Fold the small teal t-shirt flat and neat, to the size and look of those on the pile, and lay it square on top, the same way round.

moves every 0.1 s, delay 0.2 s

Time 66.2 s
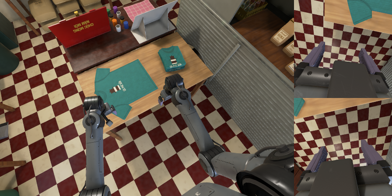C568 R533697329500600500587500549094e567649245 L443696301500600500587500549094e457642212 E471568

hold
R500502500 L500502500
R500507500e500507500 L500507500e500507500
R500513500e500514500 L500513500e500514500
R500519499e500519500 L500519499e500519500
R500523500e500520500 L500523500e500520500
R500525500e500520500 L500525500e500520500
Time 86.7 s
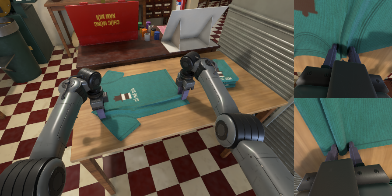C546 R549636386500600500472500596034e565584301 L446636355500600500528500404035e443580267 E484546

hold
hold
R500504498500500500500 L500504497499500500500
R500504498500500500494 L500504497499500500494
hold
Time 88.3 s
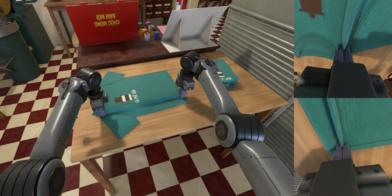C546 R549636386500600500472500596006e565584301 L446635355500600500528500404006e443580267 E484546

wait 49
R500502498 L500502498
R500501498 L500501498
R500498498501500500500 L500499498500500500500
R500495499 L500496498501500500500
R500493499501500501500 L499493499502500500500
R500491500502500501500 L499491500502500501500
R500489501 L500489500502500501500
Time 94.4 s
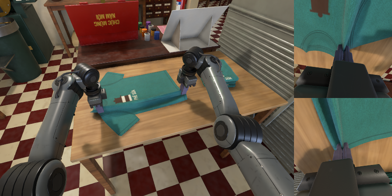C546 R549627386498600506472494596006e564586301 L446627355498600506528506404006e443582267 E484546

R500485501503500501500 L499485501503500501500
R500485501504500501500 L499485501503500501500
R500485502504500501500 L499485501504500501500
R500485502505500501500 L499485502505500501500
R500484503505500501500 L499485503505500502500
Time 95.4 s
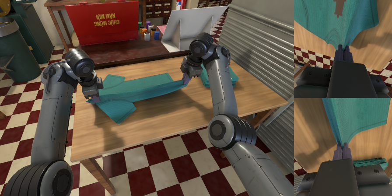C546 R549610388494597522473477594006e560586300 L445610357494597522527523407006e446586266 E484546

R499484504506500501500 L499484504505500502500
R498484504505500502500 L498484504505500502500
R499484504505500502500 L498485504505500502500
R500484504505500501500 L499485504506500501500
R499485504505500501500 L499484504506500501500
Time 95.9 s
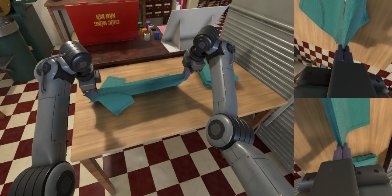C546 R548601390490594532474467591006e558585300 L444601359491594532526533409006e447585266 E484546

R499485505506500501500 L499485504505500502500
R499486505506500501500 L498486504505500502500
R499487504505500502500 L498487504505500501500
R499489503504500502500 L499488504504500501500
R499490503504500501500 L499489504504500501500
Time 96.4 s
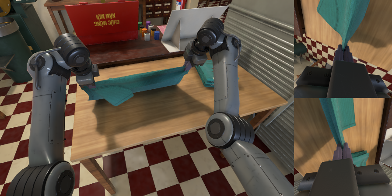C546 R548593393488590541475457587006e558584300 L443593361488590541525543413006e446585266 E484546

R500491504503500500500 L498492503503500501500
R500493503502500501500 L498494502502500501500
R500495502502500501500 L500495502502500501500
R499496501 L500496501
R500498501501500500500 L499498500501500500500
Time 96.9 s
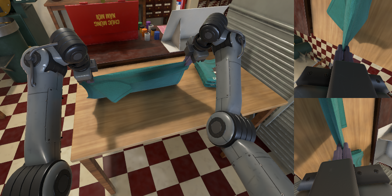C546 R547588394486587546476452584006e558583301 L443588363487588546524548416006e445583267 E484546

hold
hold
hold
hold
hold
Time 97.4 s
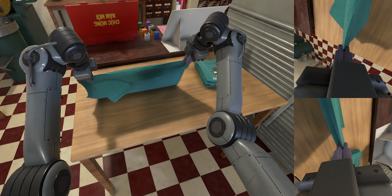C546 R547587395486587547476451583006e559583301 L443587363487587548524549417006e445583267 E484546

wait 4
R500500500
hold
hold
Re496509498
Re494517496
Re495517496
Re497513497
Re498512497 Le499496500
hold
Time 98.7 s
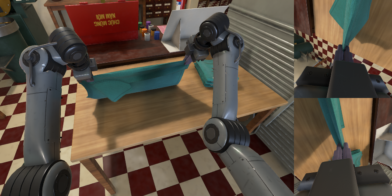C546 R547587395486587547476451584006e556590299 L443587363487587548524549416006e445583267 E484546

R500500500e500510497
Re501511497
hold
Re502506499
hold
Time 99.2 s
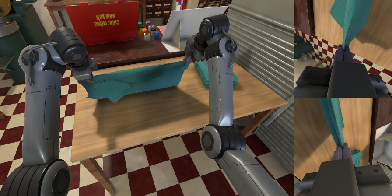C546 R547588394486587547476451584006e556594298 L443588363487587548524549416006e445583267 E484546

R500500500
hold
Re505501500
hold
Re505496502
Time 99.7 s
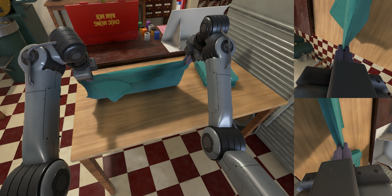C546 R547587395486587547476451584006e557595298 L443587363487587548524549416006e445583267 E484546

L500500500
Re502494502
R500501500 L500501500
R500504500 L500504500
R500507499501500500500 L500507499501500501500
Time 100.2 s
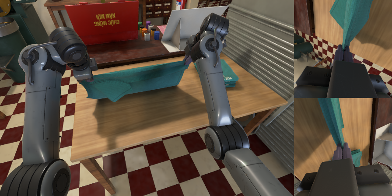C546 R547587394486587548476450583006e559594298 L443587363487587548524550417006e445583267 E484546

R501508498 L500508499
R501510496501500500500 L500509498501500500500
R501511496502500500500 L501511497502500500500
R502511495502500500500 L501512496502500501500
R502511493502500501500 L502511495502500501500
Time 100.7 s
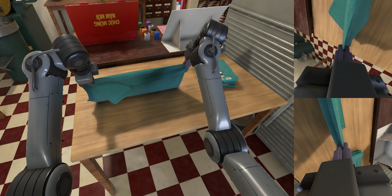C546 R548592393486586550476448582006e559600296 L443592362486586550524552418006e445589266 E484546

R503510492 L502509493
R503509491501500500500 L502509491501500500500
R504507490502500500500 L502508489501499501500e508523493
R504507488 L503507488501500501500e509525491
R504507486501500500500 L504507486502500500500e510523491
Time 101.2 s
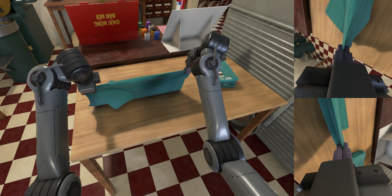C546 R549597388485584552476446580006e561609293 L444598358485584552524554419006e448599263 E484546

R504507486501500501500 L504507486e510522490
R504507487501500501500 L504507486501500501500e507521490
R504507488502501500500 L504507487501500501500e505520490
R504508488502501500500 L504507488502500501500e503520489
R504509489502500501500 L503508488502500501500e501520488
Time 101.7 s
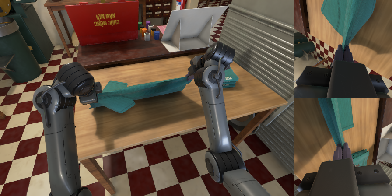C546 R551601381484582555477443579006e564617288 L446601350484583554523557421006e453611257 E484546

R503508489502500501500 L503509489503500501500e499519488
R503509489502500500500 L503509489503500501500e497519487
R503509489503500500500 L502508489502500501500e496518487
R503509489503500501500 L502509490502500501500e495517487
R503509490502500501500 L503510490503500501500e494517486
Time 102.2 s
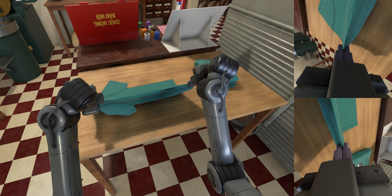C546 R553606374484579559478439576006e566626282 L448606344483579558522561424006e452622250 E484546

R504509490502500501500 L503509489503500500500e496515486
R504509490503500501500 L503509489502500500500e497514487
R503510489503500500500 L503510489502500501500e497513488
R503510489503500500500 L503510490503500501500e497513488
R503509490503500501500 L503509490503500501500
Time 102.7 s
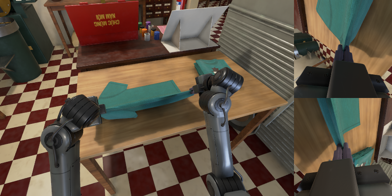C546 R555611368482576562479435573006e566633274 L450611338482576562521565427006e450631243 E484546

R503509490502500501500 L503509489502500501500
R503509490502500500500e500510487 L502509489502500501500
R503510490503500500500e499510486 L502510490503500501500
R503510489503500501500 L503510490
R503509489502500501500 L503509489502500500500
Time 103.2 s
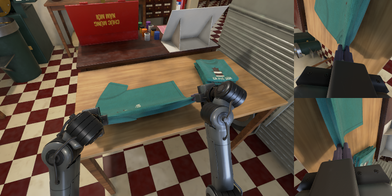C546 R557617363481572566479431569006e564640266 L452617332481572566520569430006e447637236 E484546

R503509489 L503509489502500500500
R504509490502500500500 L503510490502500501500
R504509490 L503509490502500501500
R502510489502500501500 L502509489
R503510489 L503509489502500500500
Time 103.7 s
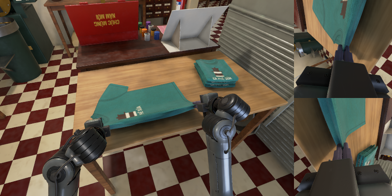C546 R558622357480570569480429567006e561645258 L454622326480570569519572433006e443642229 E484546

R503510490502501500500 L503510489
R503509490502501500500 L503510490502500501500
R504509490 L503510490
R503509490501500501500 L502509490502500501500
R503508491502500501500 L503508491
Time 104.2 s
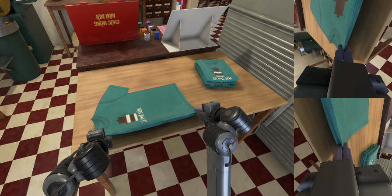C546 R560627351480568571481426565006e556648249 L455627320479567571518574435006e436645222 E484546

R502508491502500500500 L502508491501500500500
R502507492 L502507492501500500500
R502505494501500500500 L501506494
R502504497 L502503496501500500500
R501503498 L501502498
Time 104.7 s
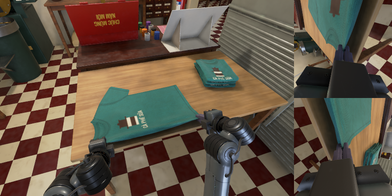C546 R561631346479565573482424563006e547649243 L457631315479565573518576437006e429645217 E484546

L500501499
hold
hold
hold
hold
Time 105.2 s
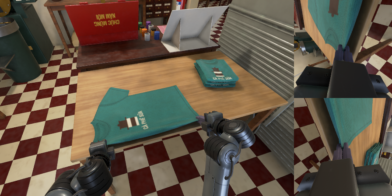C546 R562632345479565573482424563006e546649242 L457632314479565573518576438006e427645217 E484546

R500499500501500500516 L499499500500500500516
R501498500 L500498500
R500497499500500500500 L500498499
R500497499 L500498499
R501499499 L501498499
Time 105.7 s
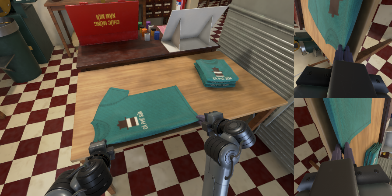C546 R562631345479565573482424562022e546649242 L457631314479565573518576438006e428645217 E484546

R500499499 L500498499
R500499498 L500498499
R500498497e506501501 L500498498500500500503
R501496495e509502500 L501496495
R503494493500500500508e511503498 L503495492500500500507
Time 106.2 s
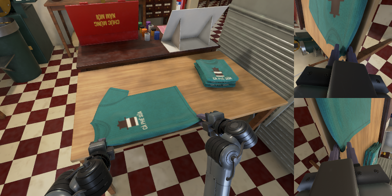C546 R562630344479565573482424562022e548649242 L457630314479565573518576438023e430646216 E484546

R504493490 L504493489
R503492488500500500514 L504491488500500500506
R503489488 L503489488
R503487489500500500514 L503487489500499500508
R503485493 L502485493
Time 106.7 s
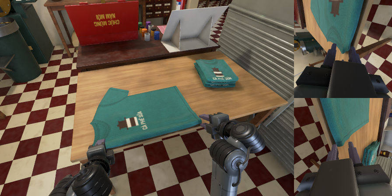C546 R563626339479565573482424562036e556651240 L459626308479565573518576438036e436648214 E484546

R501483497500500500510 L501483497500500500510
R499481504 L499482504
R498481510500500500511 L498482510500500501511
R496484515499500500500 L496484515499500500500
R495489516498499500500 L495488516
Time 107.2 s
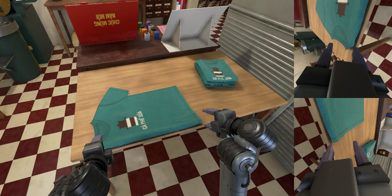C546 R564616339479565573482424562065e565650247 L459617308479565573518576438065e444647219 E484546

R497494510 L497493510499500500500
hold
hold
hold
R499500504499500500500 L499500504
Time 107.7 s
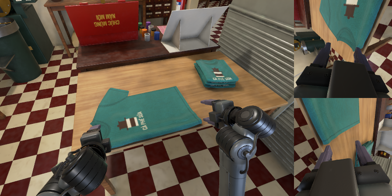C546 R562613343479566572481425563065e566648253 L457613312479566572518575436065e447645224 E484546

R497500508498500499500 L498500508498500499500
R496500512497500499500 L497501512497500499500
R495502514496500499497 L496502515496500499497
R493503517495500499500 L494503518495500498500
R493503520494500498500 L493504521494500498496
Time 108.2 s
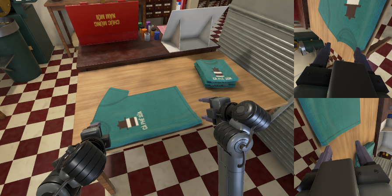C546 R561614348480570569480428567065e568646257 L456614317480569569519572433065e449643227 E484546

R492503523493500498500 L493504524493500498500
R492504524492500498497 L493504525492500498500
R492505523492500498500 L493504524492500498500
R492505522492500498500 L493505522492500498497
R491506520492500497500 L493505520492500498500
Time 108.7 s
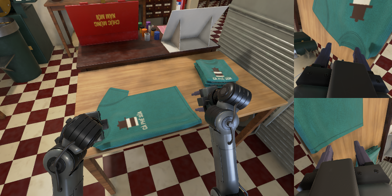C546 R556616360483579558478439576059e568638269 L452616330483579558522561424061e453636237 E484546

R493506519493500497497 L494505519493500498500
R494505518493500498500 L494506518493500498500
R494505517492500498500 L495506517492500498500
R494506516491500497500 L495506516491500497500
R495507515490500497500 L495506515490500497497
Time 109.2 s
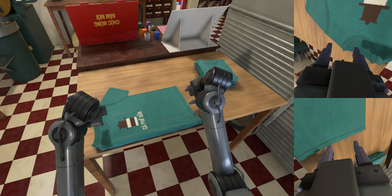C546 R552619371487588545475453585056e567629279 L449620340487588545524547415058e453626247 E484546

R495507514490500497500 L496507514490500497500
R495507513490500497500 L496508513490500497500
R495508512489500497500 L496508512490500497500
R495508511489500497500 L497508511489500497500
R496508511490500497500 L497508511489500497500
